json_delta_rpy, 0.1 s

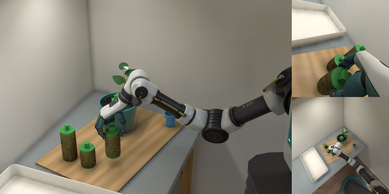R 586 -371 143, 0 5 -100, 100 9 0, 46, tips 15 15 125, 24 75 126, 5 76 126, -10 41 57, -21 40 52. Base. Camera 512 897 1002, -3 -87 -49, -100 4 0

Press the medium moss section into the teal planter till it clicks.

{"arm": {"position": {"x": -1.1, "y": -16.9, "z": 15.2}, "rotation": {"roll": 0.0, "pitch": -0.2, "yaw": -2.9}, "grip": 0.32, "thumb": {"thumb_x": -0.1, "thumb_y": -1.0, "thumb_z": 0.0}}}
